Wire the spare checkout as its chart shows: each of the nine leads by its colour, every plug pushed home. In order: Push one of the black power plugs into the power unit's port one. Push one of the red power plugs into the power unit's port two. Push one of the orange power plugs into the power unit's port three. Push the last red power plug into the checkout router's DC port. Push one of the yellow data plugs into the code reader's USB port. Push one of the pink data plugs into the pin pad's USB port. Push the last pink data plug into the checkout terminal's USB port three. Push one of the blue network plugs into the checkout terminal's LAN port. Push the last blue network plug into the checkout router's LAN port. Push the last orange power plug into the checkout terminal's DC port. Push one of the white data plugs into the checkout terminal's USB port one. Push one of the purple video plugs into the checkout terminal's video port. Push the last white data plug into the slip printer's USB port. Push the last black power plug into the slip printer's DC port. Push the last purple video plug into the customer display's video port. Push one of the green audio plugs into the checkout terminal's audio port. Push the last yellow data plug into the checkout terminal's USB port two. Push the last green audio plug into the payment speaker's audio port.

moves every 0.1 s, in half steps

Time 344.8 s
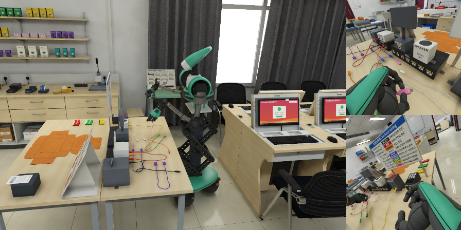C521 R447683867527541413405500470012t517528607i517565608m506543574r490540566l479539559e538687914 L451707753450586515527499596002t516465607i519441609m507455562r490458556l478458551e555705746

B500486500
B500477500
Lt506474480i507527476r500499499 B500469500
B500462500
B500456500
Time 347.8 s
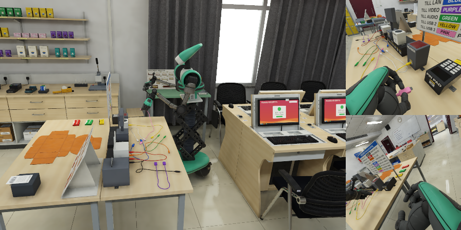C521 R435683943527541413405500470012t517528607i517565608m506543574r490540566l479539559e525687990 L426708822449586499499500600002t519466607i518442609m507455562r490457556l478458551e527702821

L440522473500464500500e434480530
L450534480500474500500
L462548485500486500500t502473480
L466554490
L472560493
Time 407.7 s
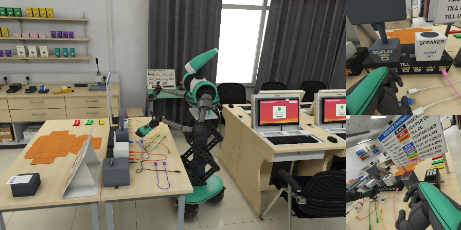C521 R455683828527541413405500470010t517530606i517565608m507543574r490540566l479539559e547683879 L441722711477586545589501545013t517473606i518433608m506456574r490459566l479461559e554688670

L501542506504536500500
L500544504503522501500
L500538500500512500500
L500528500500504500500
L500516500
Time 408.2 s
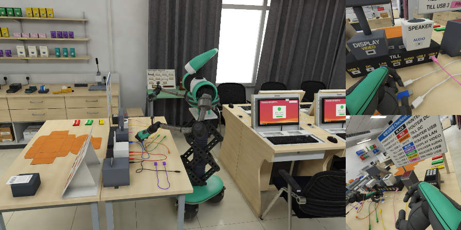C521 R455683828527540413405500470010t517530606i517565608m507543574r490540566l479539559e547683879 L442732712486586549596500527013t517473606i518433608m506456574r490459566l479461559e553686668

hold
hold
L500500500
L499504498
L498508496
L498510496500502500500
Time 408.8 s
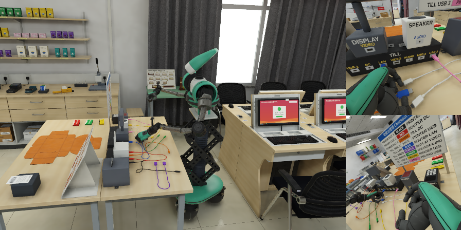C521 R455683828527541413405500470010t517530606i517565608m507543574r490540566l479539559e547683879 L442734712486586550596500527013t517473606i518433608m506456574r490459566l479461559e553687669

L500510496
L501510497
L499510498
L500510500
L500508500
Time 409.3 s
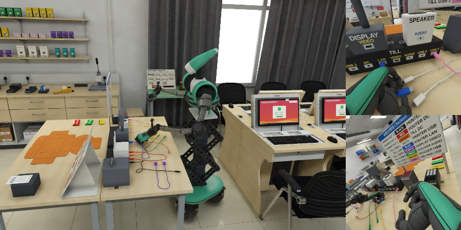C521 R455683828527541413405500470010t517530606i517565608m507543574r490540566l479539559e547683879 L441736711486586550596500527013t517473606i518433608m506456574r490459566l479461559e553687669

L500508500
L500506500
L500506500
L500506500
L500506500
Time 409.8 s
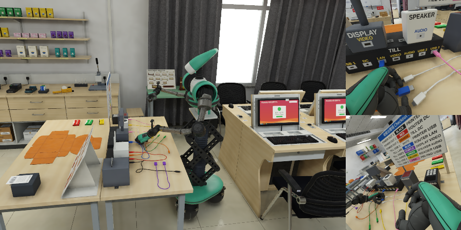C521 R455683828527541413405500470010t517530606i517565608m507543574r490540566l479539559e547683879 L441738712486586550596500527013t517473606i518433608m506456574r490459566l479461559e553687669

L500500500
Li499500500m500500501
hold
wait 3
Lt500498500i500502500
L502500499t501495500i501505500
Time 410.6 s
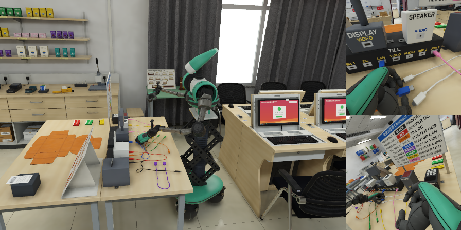C521 R455683828527540413405500470010t517530606i517565608m507543574r490540566l479539559e547683879 L441738712486586550596500527012t517472606i517434608m507456574r490459566l479461559e553687669

hold
Li501505500
Lt500498500i500505500
Li500505500
Lt500499499i500503498
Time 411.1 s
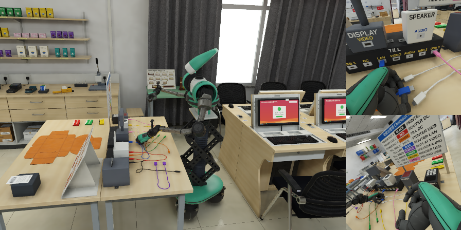C521 R455683828527540413405500470010t517530606i517565608m507543574r490540566l479539559e547683879 L441738711486586550596500527005t517468607i518441608m507456575r490459566l479461559e553687669

Lt502488493i503513492m500500497r500500498l500499498
Lt503477486i505521484r500500497l501500497
Lt502479488i504520486m500500497l501500497
Lt502481490i502519488m500500497r500500497l501499497
Lt501486493i502515492m500500497r500500497l501499498
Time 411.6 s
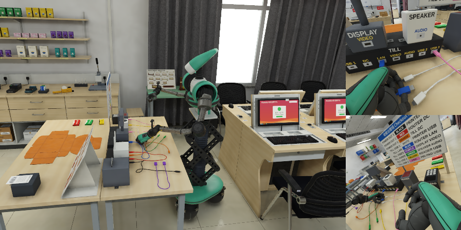C521 R455683828527540413405500470010t517530606i517565608m507543574r490540566l479539559e547683879 L442738711486586550596500527003t518467606i519441608m507456570r490459562l479460555e553687669

L500500500t501487493i502514492m500500497l500500498
Lm500500497r500500497l500500498
hold
Lt502486492i494513492m500500497r499500497l500499498
L500500500
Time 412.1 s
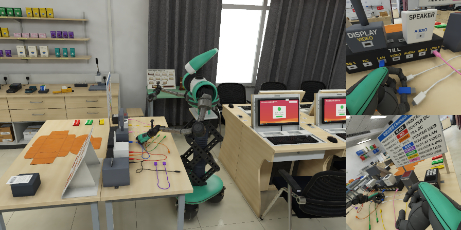C521 R455683828527540413405500470010t517530606i517565608m507543574r490540566l479539559e547683879 L442738712486586550596500527003t517466606i523442609m507456566r490460558l479460553e553687669

L500496500m500500497r500499498l500499498
L500490500i501516491m500499498
L501478497
L503464496500498500500m500499499r499499499l500499500
L508448494500494500500
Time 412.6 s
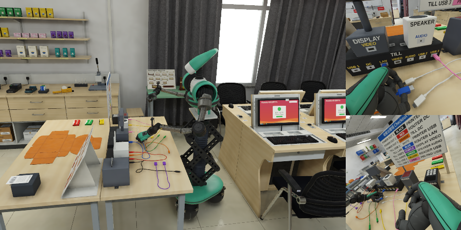C521 R455683828527540413405500470010t517530606i517565608m507543574r490540566l479539559e547683879 L442732711485586549596500528004t517467607i518441609m507455563r490458557l478458551e553686668

L513434489500492500500
L521422479500486500500t502484491i504517489r500499499
L531416472500480500500t502481489i504519487
L543424461500472500500t503479487i505522485
L555434449501464497500t504476484i506524482
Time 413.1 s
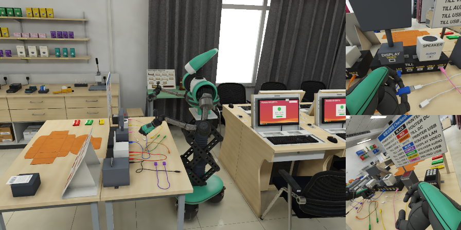C521 R455683828527540413405500470010t517530606i517565608m507543574r490540566l479539559e547683879 L449713703476586546589501545004t517467607i518441609m507455563r490457556l478458551e561682662

L570450437501456497500t504474482i506526479
L576466428500450500500t505472480i507528477
L575478421500446500500
L565486415499442498500
L545492409499440498500t504472479
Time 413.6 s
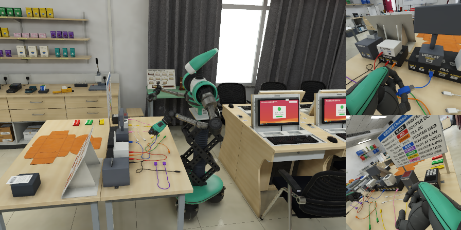C521 R455683828527540413405500470010t517530606i517565608m507543574r490540566l479539559e547683879 L465706685460585533564500577004t518467607i518441609m507455563r490457556l478458551e580676659

L518496405499440498500e510518515
L491502398499440498500e472524511
L468506393499440498500
L455510393499442498500
L450510397499444498500
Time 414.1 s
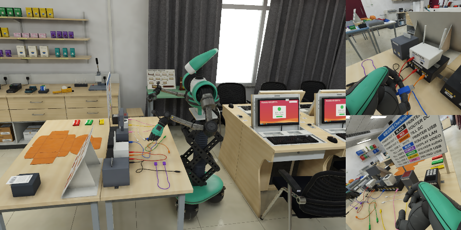C521 R455683827527541413405500470010t517530606i517565608m507543574r490540566l479539559e547683879 L460706655449586507512499599003t518466607i518441609m507455563r490457556l478458551e573682663

L447514410497450499500
L447518423497458499500
L449524445498472501500e427506515
L451530464500482500500
L456532479
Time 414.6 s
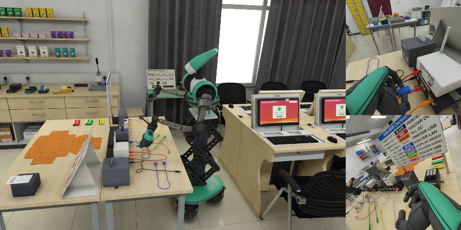C521 R455683828527541413405500470010t517530606i517565608m507543574r490540566l479539559e547683879 L447712639450586492484499599003t518466607i518441609m507455563r490457556l478458551e553686667

L462528490
L473520495498500501500
L483514497
L493508499t503473480i507527478
Lt502477484i506524482m500500499r500499499l500500499
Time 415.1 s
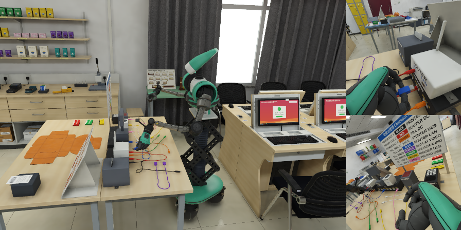C521 R455683828527541413405500470010t517530606i517565608m507543574r490540566l479539559e547683879 L442716638449586492483500599003t518466607i518441609m507455563r490457556l478458551e547686670

Lt502481488i505521486m500499498r500499498l500499498
Lt501485491i504517489
Lt500486491i503516490m500500499
Lm500501501r500500501l500501501
Le495506509
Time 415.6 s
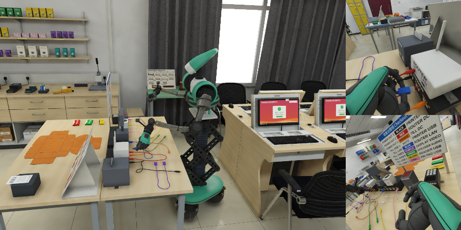C521 R455683828527540413405500470010t517530606i517565608m507543574r490540566l479539559e547683879 L442716638449586492483500599003t517466606i520441610m507455562r490457555l478458550e547686670

L498498501e492522530
Le490534547
Lt502485492i501517489e487536555
Lt502486493i501516490l501500500e484532559
Lt503483491i502518488e483526557
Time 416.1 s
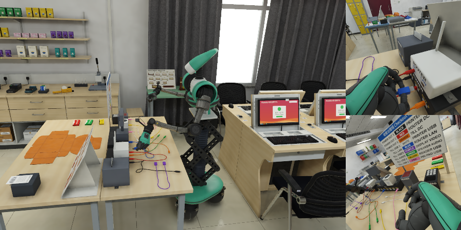C521 R455683828527541413405500470010t517530606i517565608m507543574r490540566l479539559e547683879 L442716638450586492483499599004t516467607i518441609m507455562r490457555l478458550e545694681

Lt503484491
Lt502486492i503515490
hold
Lt502486492
hold
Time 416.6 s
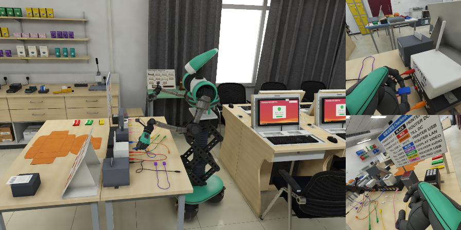C521 R455683828527541413405500470010t517530606i517565608m507543574r490540566l479539559e547683879 L442716638450586492483500599003t517467606i521441609m507455562r490457555l478458550e544695686

hold
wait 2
L491500495499496503500
L481500494499492503500
L477500493499488503500
L479500494499490503500
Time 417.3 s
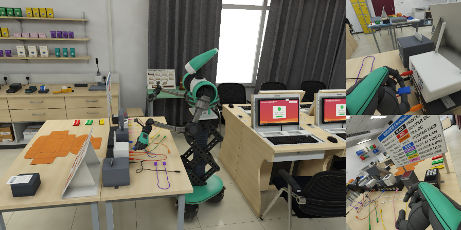C521 R455683828527541413405500470010t517530606i517565608m507543574r490540566l479539559e547683879 L439716637449585489478500598003t517467606i521441609m507455562r490457555l478458550e540694687

L488500497499494503500
Lt503486493
L500500500
hold
hold
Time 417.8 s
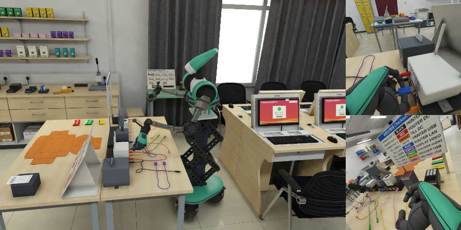C521 R455683828527541413405500470010t517530606i517565608m507543574r490540566l479539559e547683879 L437716637448584487476500597003t518467606i521441609m507455562r490457555l478458550e538694687

L499498503500496500500
L497498504500492500500
L495498503500492500500
L491500500
L490500498
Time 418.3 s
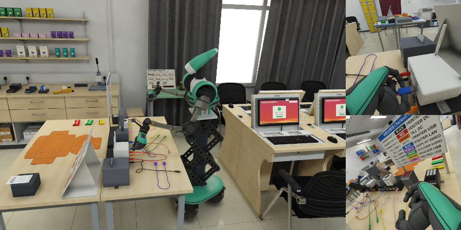C521 R455683828527540413405500470010t517530606i517565608m507543574r490540566l479539559e547683879 L436716637449584485472500596003t518467606i521441609m507455562r490457555l478458550e536693688

L489498496500498500500
L488496497
L486496498500496500500t504483490i501518488
L483498497500496500500t505480488i502520486
L485498496500496500500t506477486i503522484
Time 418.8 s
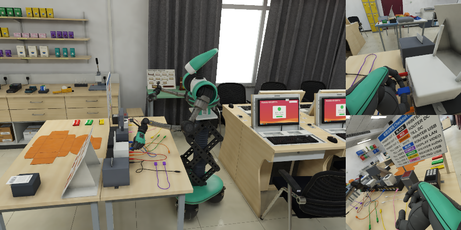C521 R455683828527540413405500470010t517530606i517565608m507543574r490540566l479539559e547683879 L434716637449585484469500595004t516467606i519441609m507455562r490457555l478458550e532691689

L485498496498496501500t506475484i505524482
L482498495499496503500t507472480i507526479
L479498494501496502500t507471479i507527478
L477498493500496500500
L481498494500496500500
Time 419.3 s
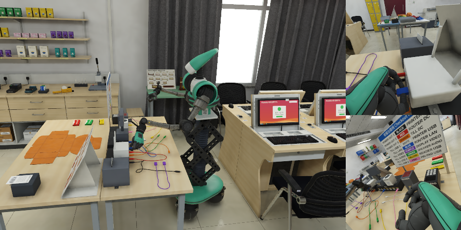C521 R455683828527540413405500470010t517530606i517565608m507543574r490540566l479539559e547683879 L432716637450585482466500594003t515466606i518440609m507455562r490457555l478458550e529690690

L487498495t506473481i507528477
hold
hold
R502510490504502500500t500499500i500500499 L494500496t504485492i504517490
R512522479510504502500 L496500497t501500500i500501500
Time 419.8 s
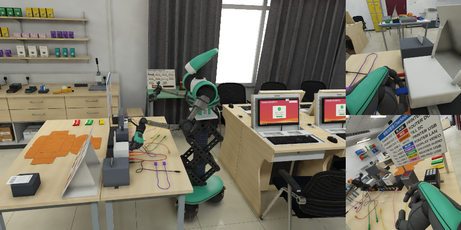C521 R456685827526542413404500471010t517529606i517565608m507543574r490540566l479539559e547683879 L431716637450584481465500594003t514466606i518440610m507455562r490457555l478458550e528690690

R526540461518508505500 L499498498t501501500i500499500
R536556447526510507500 L499496498t501502500i500498500
R549574432534514510500 L502492499t501503500i500498499
R559584420538516510500 L504486500t501504501i500497500
R564586416542516509500 L510476502500502500500t501505500i499496499m500501504r500502504l500501503
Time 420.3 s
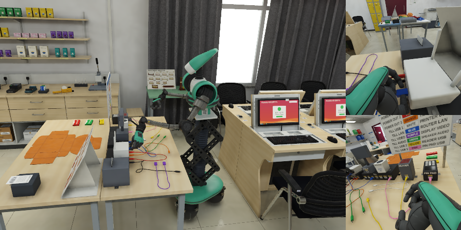C521 R466704811514566426402501482011t517529606i518565607m507543574r490540566l479539559e562683877 L432714636450584481465500594009t515470606i518437610m507455562r490457556l478458550e529690690

R561582419542516509500e549506478 L516466506500504500500t502502500i500497499m500502507
R554574427537514507500e544524459 L527450514499510503500m500502508r500502507l501502506
R546564438532512507500 L539438521498518505500t502499500i500500499m500500506r500500504l500501503
R534546455524508504500 L553424528498530510500m500499505r500500504l501502503
R522530472517506503500 L562420537499542512500r500500502l501501503
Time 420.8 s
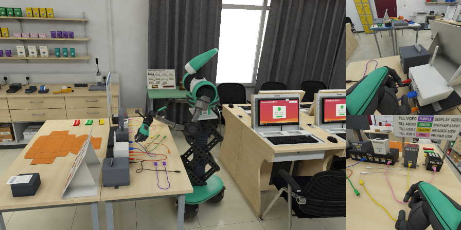C521 R477721795504584446400500493011t517529606i518565607m507543574r490540566l479539559e573688867 L441698641443581489481500598010t517471606i517435608m507456573r490459563l478461557e539694687

R509514487 L566424544500550513500r500500502
R503504496 L564434549501556515500r500500502e601516480
L558452550502562519500m500500501l500500501e606510484
L549470552503566521500i500501500r500501501l500500501e604506490
L545486552508568521500r500501501e598500495
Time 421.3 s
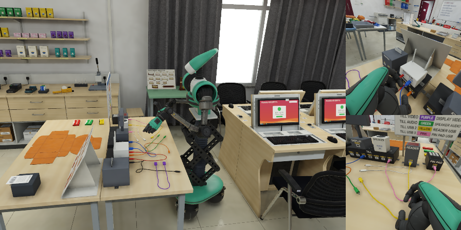C521 R478722794503585448400500494011t517529606i518565607m507543574r490540566l479539559e574689865 L456685655434571523533500594010t517471606i517435608m507456574r490459566l479461559e564698683

R500500500 L541494553510570520500
L539498552513570518500
L539500552515570517500
L540498552517570516500
L540498550519570515500
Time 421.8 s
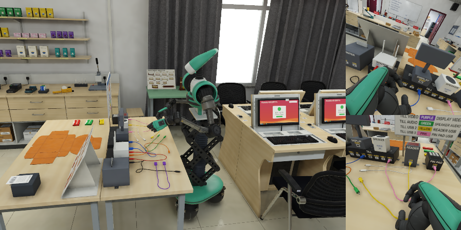C521 R478722794503585448400500494011t517529606i518565607m507543574r490540566l479539559e574689865 L467684671453558567581499558010t517471606i517435608m507456574r490460566l479461559e581695680

L538498551521568512500
L535500550522566509500e479498488
L533498544520560508500
L528498535516552506500
L519498526512538503500
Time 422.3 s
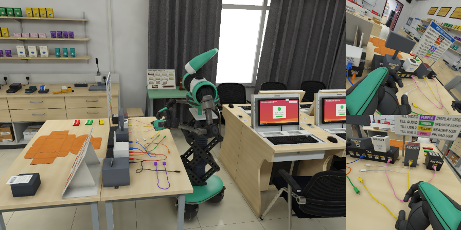C521 R478722794503585448400500494011t517529606i518565607m507543574r490540566l479539559e574689865 L477684683491543590599500510010t517471606i517435608m507456574r490460566l479461559e577694677

L512498516509524500500
L506500508504512500500
hold
hold
hold
B500503500
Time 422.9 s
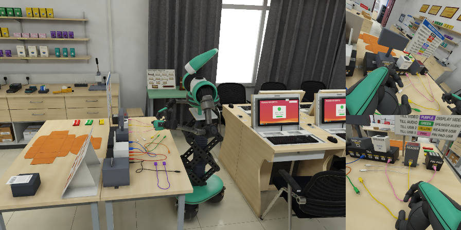C521 R478722794503585448400500494011t517529606i518565607m507543574r490540566l479539559e574689865 L478683684498540591600500502010t517471606i517435608m507456574r490460566l479461559e575693676

B500508500
B500514500
B500520500
B500526500
B500532500
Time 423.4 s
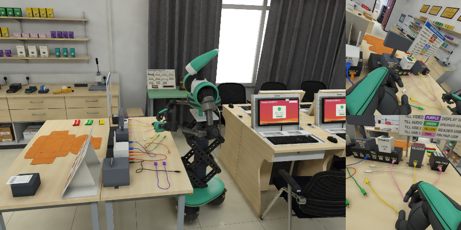C521 R480722785503585448400500494011t517529606i518565607m507543574r490540566l479539559e575689857 L480683675498541591600500502010t517471606i517435608m507456574r490460566l479461559e576693668

B500537500
B500542500
B500546500
B500550500
B500553500
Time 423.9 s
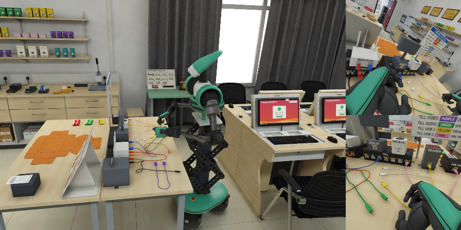C521 R484722762503585448400500494011t517529606i518565607m507543574r490540566l479539559e579689835 L484683652498540591600500502010t517471606i517435608m507456574r490460566l479461559e580693646

B500556500
L502500499 B500559499
B500560499
B500561500
B500561500
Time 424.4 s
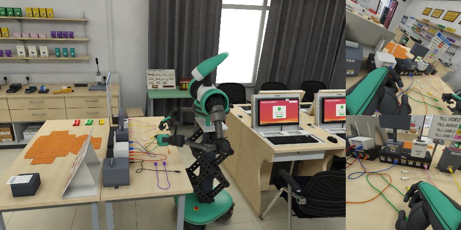C521 R489722731503585448400500494011t517529606i518565607m507543574r490540566l479539559e584689805 L489683621498540591600500502010t517471606i517435608m507456574r490460566l479461559e585693616

B500561500
B500559500
B500558500
B500555500
B500552500
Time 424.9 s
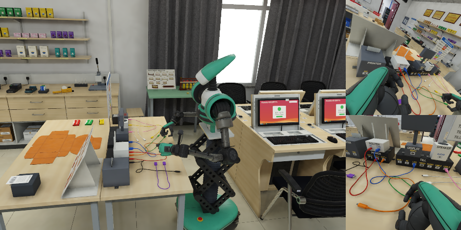C521 R494722701503586448400500494011t517529606i518565607m507543574r490540566l479539559e589689775 L494684592498540592600500502010t517471606i517435608m507456574r490460566l479461559e590693586

B500548500
B500545500
B500540500
B500535500
B500529500
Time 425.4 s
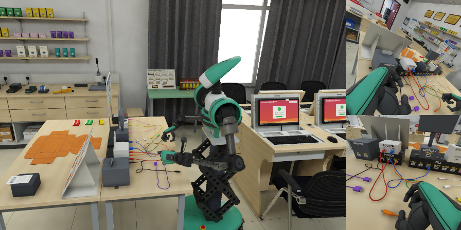C521 R497722680503586448400500494011t517529606i518565607m507543574r490540566l479539559e593689753 L497684570498540592600500502010t517471606i517435608m507456574r490460566l479461559e593693564

B500523500
B500517500
B500511500
B500505500
hold
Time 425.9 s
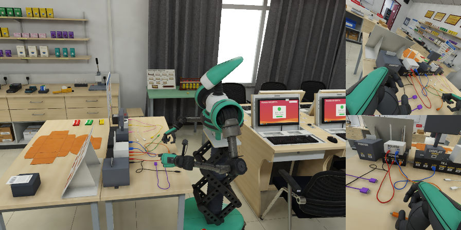C521 R498722674503586448400500494011t517529606i518565607m507543574r490540566l479539559e594689745 L498684564498540592600500502010t517471606i517435608m507456574r490460566l479461559e595693556

hold
hold
hold
hold
R502504495500498500500
